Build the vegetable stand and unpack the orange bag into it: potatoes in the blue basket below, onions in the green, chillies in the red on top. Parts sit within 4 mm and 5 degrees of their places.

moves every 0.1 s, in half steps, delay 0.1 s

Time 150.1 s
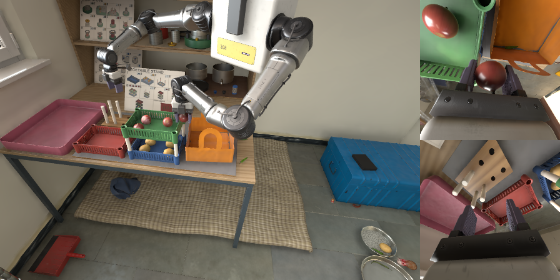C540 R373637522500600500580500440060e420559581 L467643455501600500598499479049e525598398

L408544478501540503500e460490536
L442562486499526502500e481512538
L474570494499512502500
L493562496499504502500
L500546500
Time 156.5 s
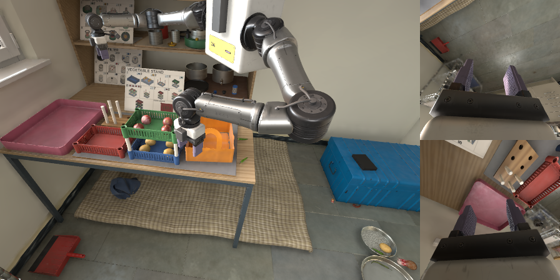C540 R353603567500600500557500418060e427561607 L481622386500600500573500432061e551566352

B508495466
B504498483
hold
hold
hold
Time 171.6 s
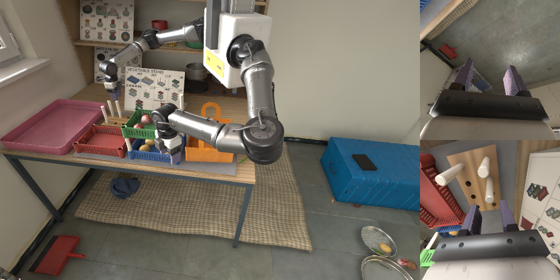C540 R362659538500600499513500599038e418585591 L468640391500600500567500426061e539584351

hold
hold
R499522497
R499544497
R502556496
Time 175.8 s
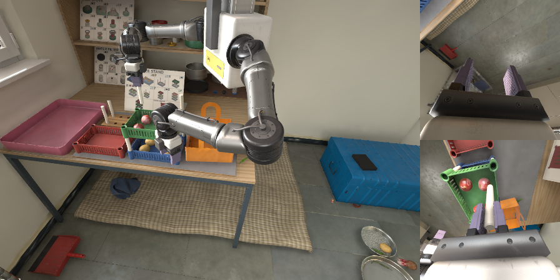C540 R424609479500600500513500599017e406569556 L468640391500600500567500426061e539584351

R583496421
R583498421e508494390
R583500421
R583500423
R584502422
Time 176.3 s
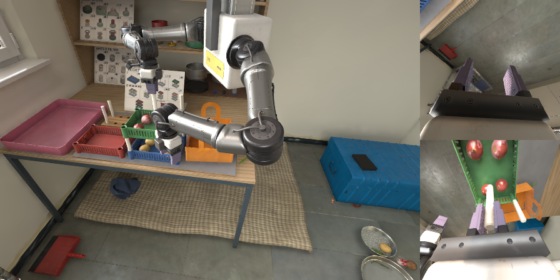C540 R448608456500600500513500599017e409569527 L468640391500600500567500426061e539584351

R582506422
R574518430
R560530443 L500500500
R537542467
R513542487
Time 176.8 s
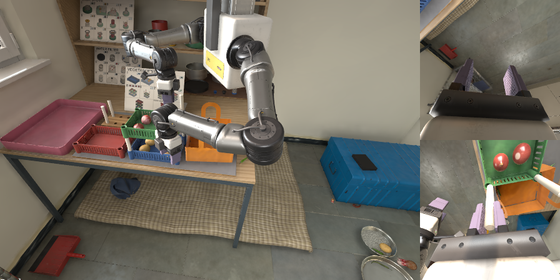C540 R465613441500600500513500599017e417573506 L468640391500600500567500426061e539584351

R501528498
hold
hold
hold
R499514502
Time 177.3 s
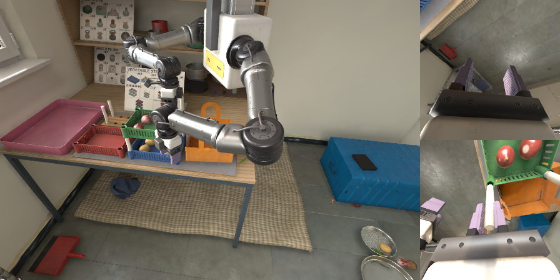C540 R465618440500600500513500599017e418575506 L468640391500600500567500426061e539584351

R499530502
R499540502
R499540502
R500536500
R500532500
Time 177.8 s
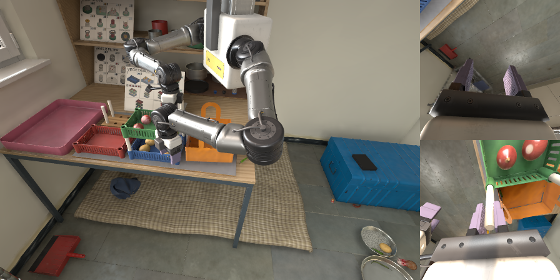C540 R465626440500600500513500599017e418580507 L468640391500600500567500426061e539584351

R500520500
hold
hold
hold
R500500500500500500517
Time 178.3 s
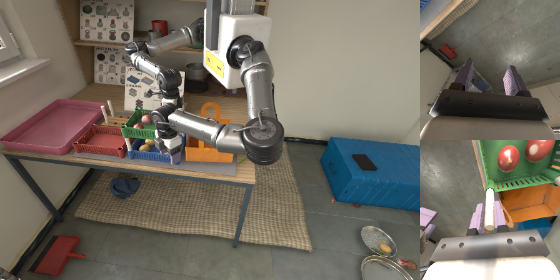C540 R465629440500600500513500599017e418581507 L468640391500600500567500426061e539584351

hold
hold
hold
hold
hold
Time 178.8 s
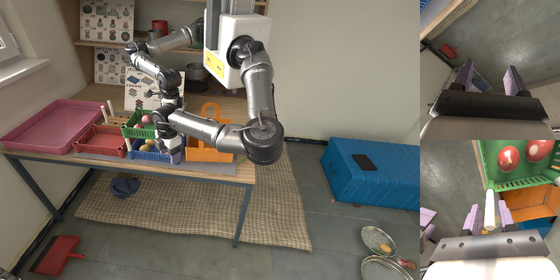C540 R465629440500600500513500599034e418581507 L468640391500600500567500426061e539584351

hold
hold
hold
R500476500500500500504
R499450502
R494430504
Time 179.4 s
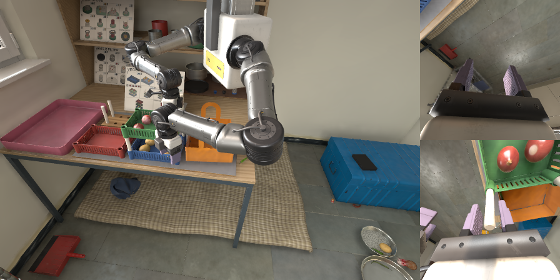C540 R465624440500600499513501599037e418579507 L468640391500600500567500426061e539584351

R483428512
R453448532
R423476551
R408502563
R407512565
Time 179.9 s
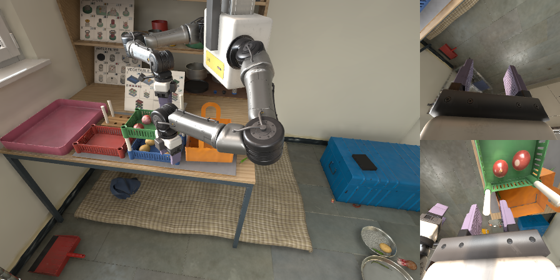C540 R454613448500600499513501599038e411573521 L468640391500600500567500426061e539584351

R405520564
R405524564e482498594
R405528564
R408530563
R409536564
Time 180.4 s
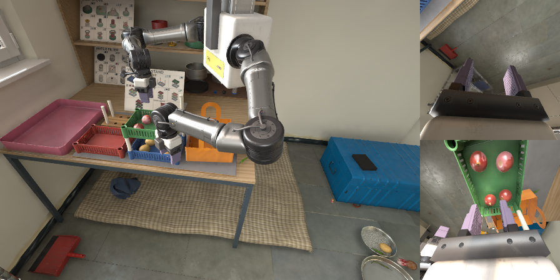C540 R429619465500600499513501599038e406574546 L468640391500600500567500426061e539584351

R410536562
R409540561
R409542560
R411544561
R411544561
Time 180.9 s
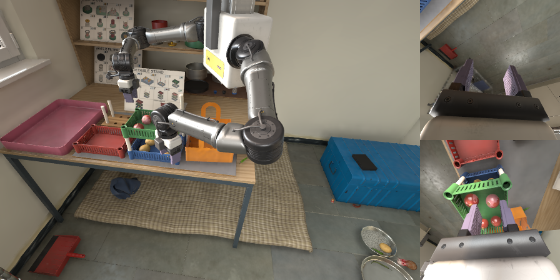C540 R405630481500600500513500599038e408577564 L468640391500600500567500426061e539584351

R411544561
R411544561
R411544561e506502528
R411542561e505504521
R411542561
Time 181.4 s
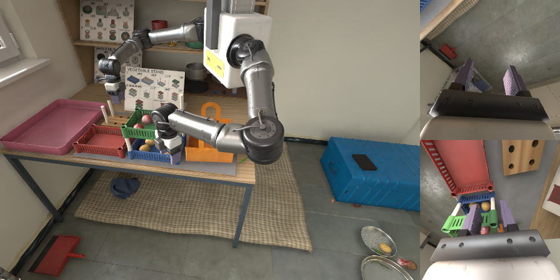C540 R382641497500600500513500599038e410580573 L468640391500600500567500426061e539584351

R412544559
R412544559
R412542559
R416540556
R424538549
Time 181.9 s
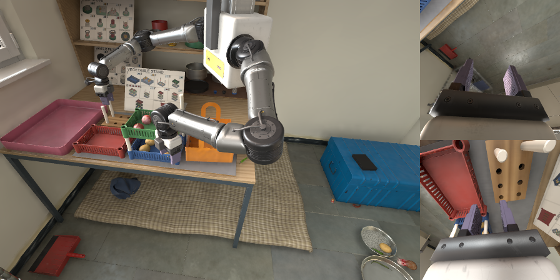C540 R359653513501600500513500599038e411585571 L468640391500600500567500426061e539584351

R440530539
R457522528
R475510514
hold
hold
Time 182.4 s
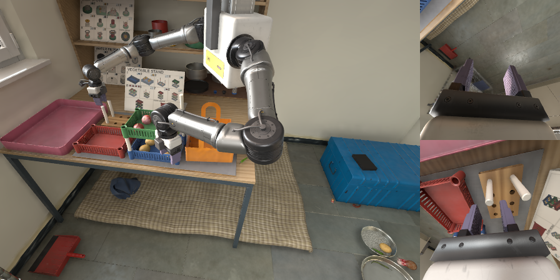C540 R347658521500600499513501599038e410588566 L468640391500600500567500426061e539584351

hold
R500524500502502501500
R501546498
R504558497
R501554498
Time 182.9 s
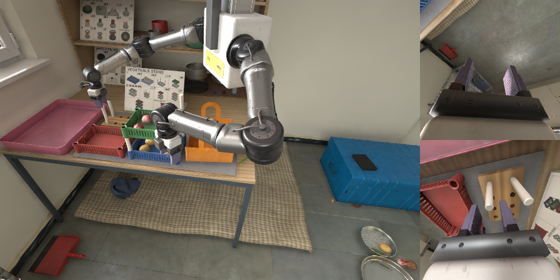C540 R347665521500600500514500599038e411592563 L468640391500600500567500426061e539584351

R500544500e504518475
R501532498
R500516500
hold
hold
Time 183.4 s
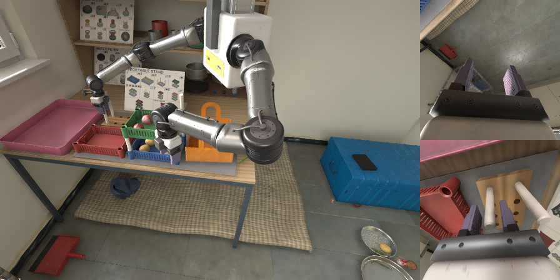C540 R347673521500600500514500599038e412595559 L468640391500600500567500426061e539584351

hold
R498500499500500500471
hold
hold
hold
hold
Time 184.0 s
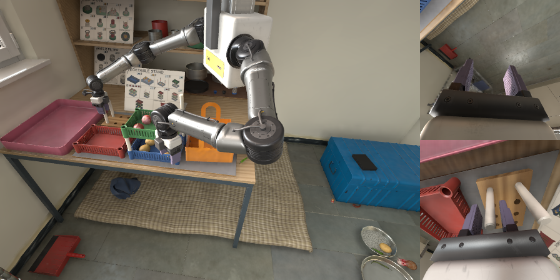C540 R347673521500600500514500599023e412595558 L468640391500600500567500426061e539584351

hold
hold
hold
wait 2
R500478500
R502454501
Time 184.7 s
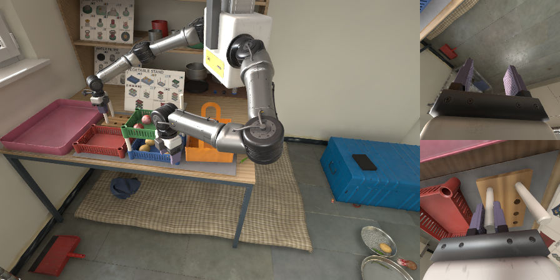C540 R347672521500600500514500599017e412594559 L468640391500600500567500426061e539584351

R505424498
R513410493
R531406482e495446554
R551410474
R565416468
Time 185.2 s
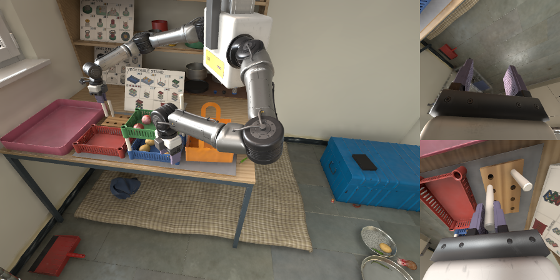C540 R353650518499600500514500599017e410582572 L468640391500600500567500426061e539584351

R569422465
R570424464
R572424464
R573422463
R573424463e498464508
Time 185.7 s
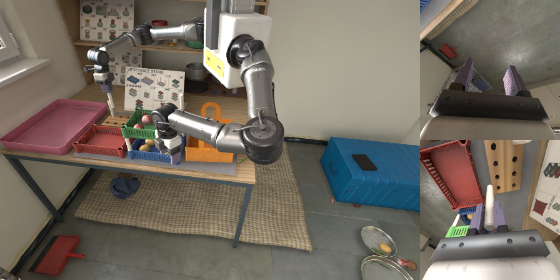C540 R373628508499600500514500599017e411574580 L468640391500600500567500426061e539584351

R573426463e496462500
R573428461
R579434459
R584440457
R590458454
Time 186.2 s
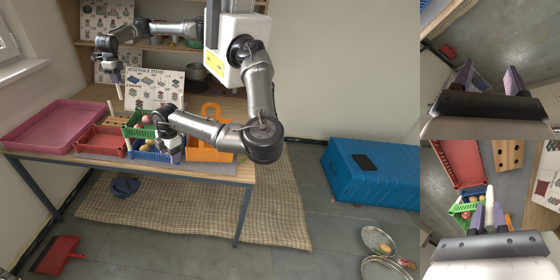C540 R391612499499600500514500599017e410566578 L468640391500600500567500426061e539584351

R591478452
R582508456
R566532466
R539544481
R514540494
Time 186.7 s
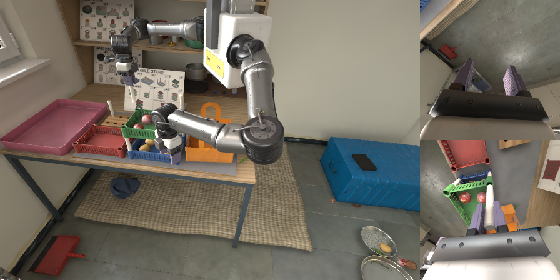C540 R410615489500600500514500599017e408569571 L468640391500600500567500426061e539584351

R503526499
hold
hold
hold
R497514501e500498500
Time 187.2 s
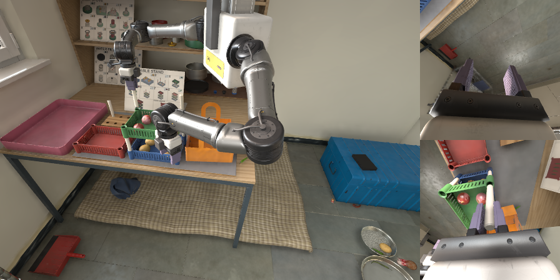C540 R410618489500600500514500599017e408571571 L468640391500600500567500426061e539584351

R497530501
R500538500
R503538499
R500536500
R499534502
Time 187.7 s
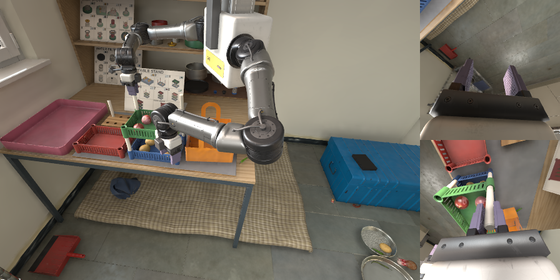C540 R410628489500600500514500599017e408574570 L468640391500600500567500426061e539584351

R499520502
R500506500
hold
hold
R500500500500500500517
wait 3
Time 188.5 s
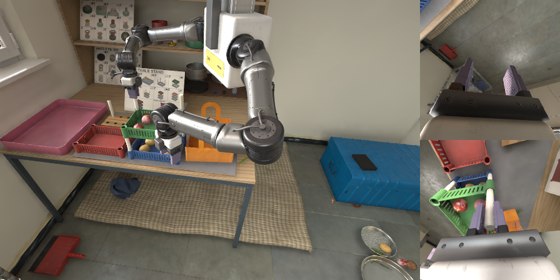C540 R410629489500600500514500599022e409576570 L468640391500600500567500426061e539584351

hold
hold
hold
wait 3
R500480500500500500504
R500456500
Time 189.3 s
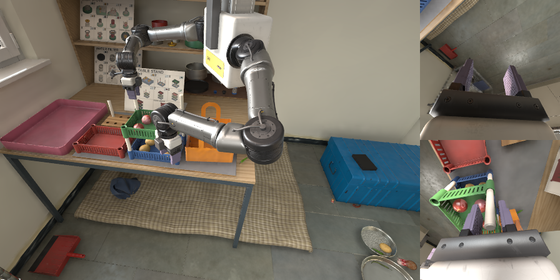C540 R410629489500600500514500599034e409575570 L468640391500600500567500426061e539584351

R496434503
R489428508
R467448526
R444478545
R429508561
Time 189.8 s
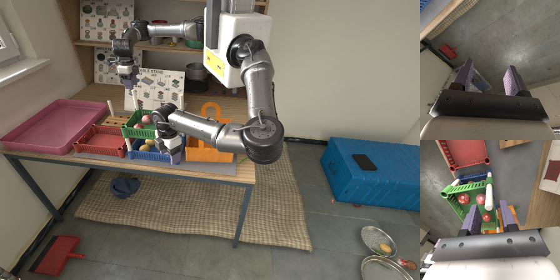C540 R405615493500600500514500599038e409568576 L468640391500600500567500426061e539584351

R423528564
R424544562e516510544
R427552560e514512534
R428556558e512514529
R430560559
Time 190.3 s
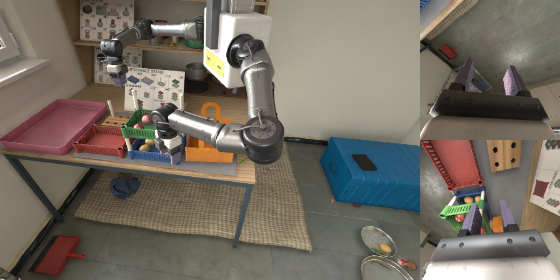C540 R386624509500600500514500599038e413571586 L468640391500600500567500426061e539584351

R434562556
R434562556
R433564553
R433566553
R435566554
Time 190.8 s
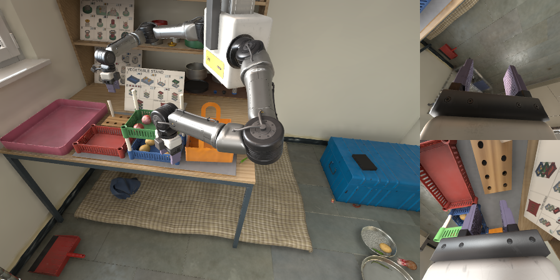C540 R368640524500600500514500599038e415578588 L468640391500600500567500426061e539584351

R435564554
R439558550
R444554544499498502500
R456542534
R468530524
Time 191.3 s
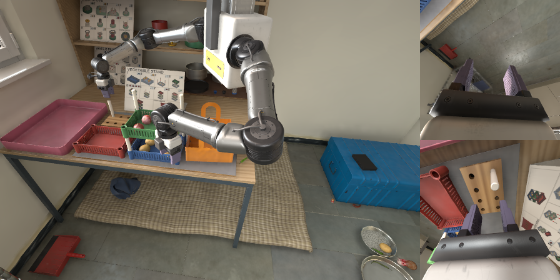C540 R352656537500600500513500599038e414585583 L468640391500600500567500426061e539584351

R481516511
Re498494495
R500500500
hold
R500504500
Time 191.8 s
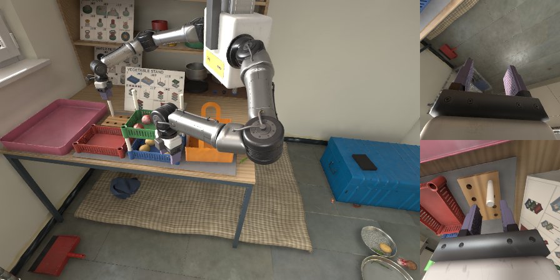C540 R349659539500600500513500599038e414585581 L468640391500600500567500426061e539584351

R501522498
R501542498
R503556499
R502554501
R500544500
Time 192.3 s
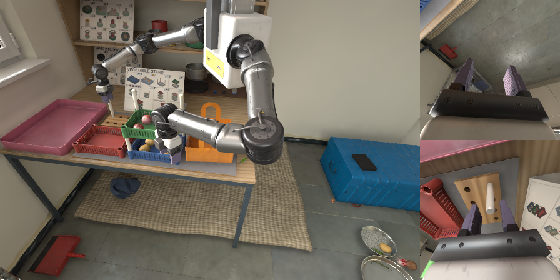C540 R349668539500600500513500599038e414590577 L468640391500600500567500426061e539584351

R500530500
R500516500
hold
hold
R500500500
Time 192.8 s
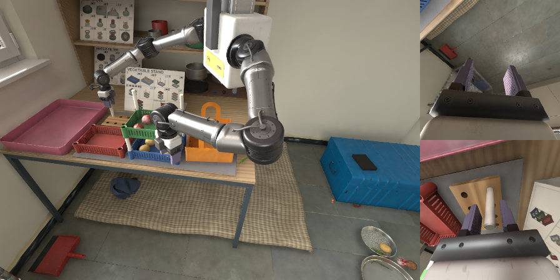C540 R349673539500600500513500599038e414593575 L468640391500600500567500426061e539584351

R500500500501500498471
hold
hold
hold
hold
hold
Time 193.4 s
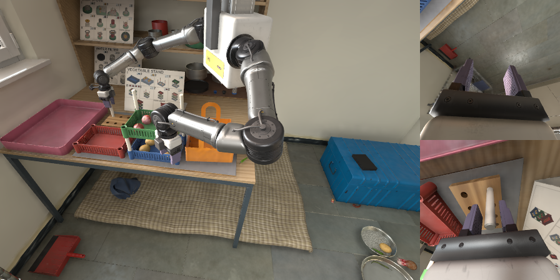C540 R349673539500600500513500599022e414593575 L468640391500600500567500426061e539584351

hold
hold
hold
hold
R500478500
R501452498
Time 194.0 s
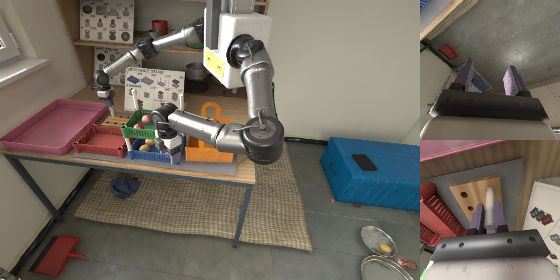C540 R349672539500600500513500599017e414592576 L468640391500600500567500426061e539584351

R504424491
R511414479500500500500
R524414456e494452521
R540426435
R547436421
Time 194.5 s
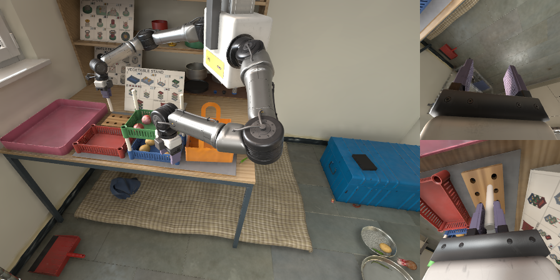C540 R355650529500600500513500599017e413581582 L468640391500600500567500426061e539584351

R551442416
R550444413
R550446413
R551446412e486476466
R552446414
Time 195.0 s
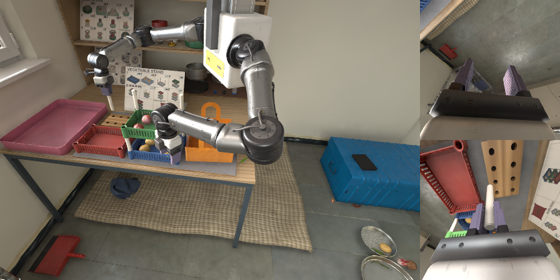C540 R369635506500600500513500599017e410576577 L468640391500600500567500426061e539584351

R552446414500500500500
R551446416
R550446413
R550446413
R551450412e489476436
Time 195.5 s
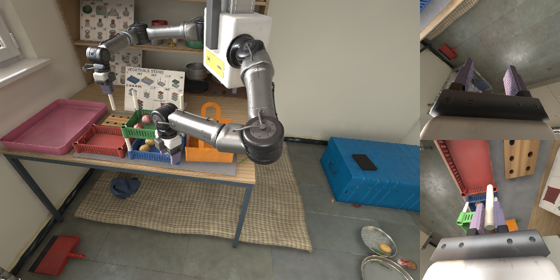C540 R381622486500600500513500599017e407572563 L468640391500600500567500426061e539584351

R551454412e491476428
R554460411e495480426
R556464407e498484419
R557472405e503488414
R557480405e507490414
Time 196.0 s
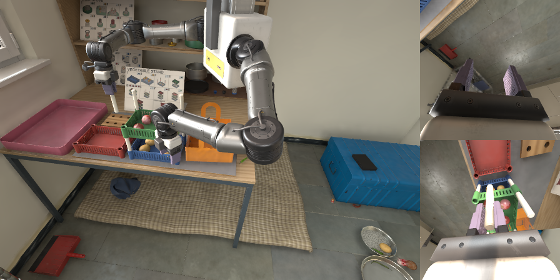C540 R395612462500600500513500599017e406566543 L468640391500600500567500426061e539584351

R552498414
R542516429
R525532459
R511538483
R501526498
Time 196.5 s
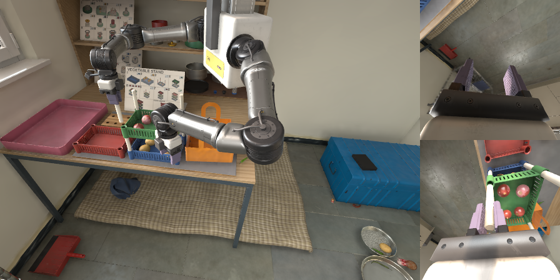C540 R404617447500600500513500599017e408569529 L468640391500600500567500426061e539584351

R499510502
hold
hold
R502514501
R503530504
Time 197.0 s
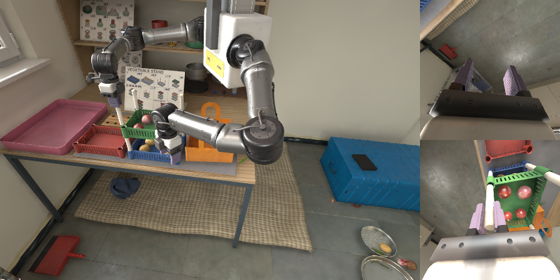C540 R404619448500600500513500599017e408570529 L468640391500600500567500426061e539584351

R503540504
R502538501
R500536500
R500532500
R500520500
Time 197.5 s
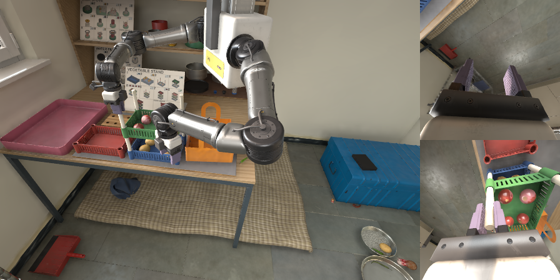C540 R404628448500600500513500599017e409576529 L468640391500600500567500426061e539584351

R500508500
hold
hold
R500500500
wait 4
R500500500500500500517
hold
hold
hold
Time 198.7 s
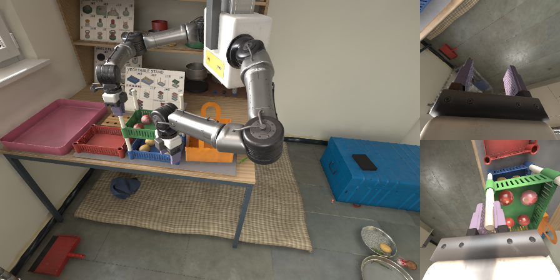C540 R404629448500600500513500599017e409576529 L468640391500600500567500426061e539584351

hold
hold
hold
hold
hold
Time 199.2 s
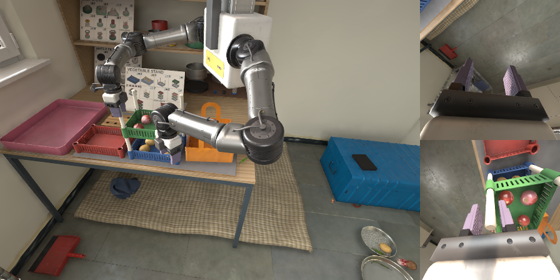C540 R404629448500600500513500599034e409576529 L468640391500600500567500426061e539584351

R500478500
R500454500500500500503
R496428504
R488420514
R467440539500500500496
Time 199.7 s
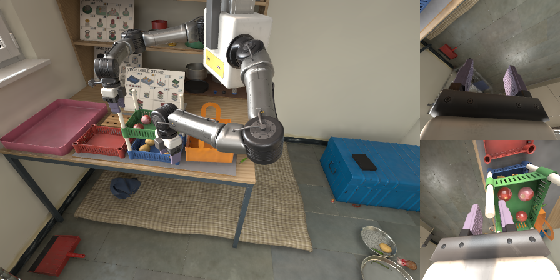C540 R404618449500600500513500599037e408570531 L468640391500600500567500426061e539584351

R447474565
R438518579e490504569
R440550575e494518564
R446574567e499532555
R452584561e503538548
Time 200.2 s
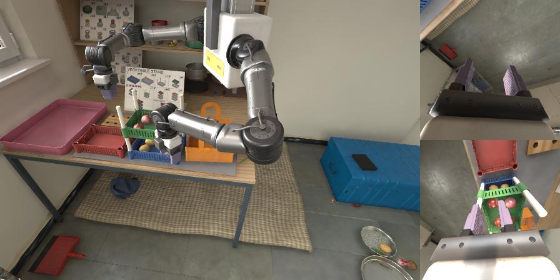C540 R390619465500600500513500599032e406572547 L468640391500600500567500426061e539584351

R455590558
R457592554
R458592553
R458592553
R458592553
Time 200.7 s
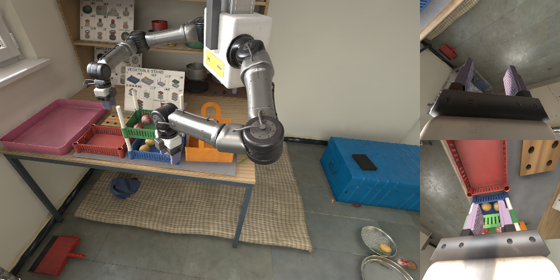C540 R377645481500600500513500599032e408583555 L468640391500600500567500426061e539584351

R458592553
R460588549
R464580545e509530500
R471562535
R478544527
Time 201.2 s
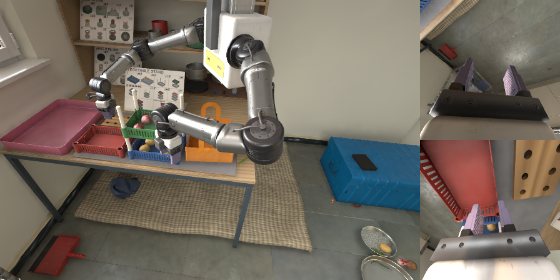C540 R368667494500600500513500599032e411592557 L468640391500600500567500426061e539584351

R488524514
hold
hold
hold
R500524500
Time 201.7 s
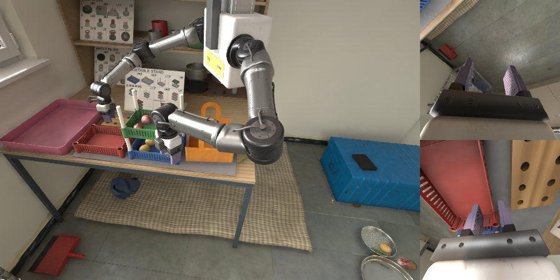C540 R366670495500600500513500599032e411594556 L468640391500600500567500426061e539584351

R500550500
R501572498
R501578498
R500576500
R500566500
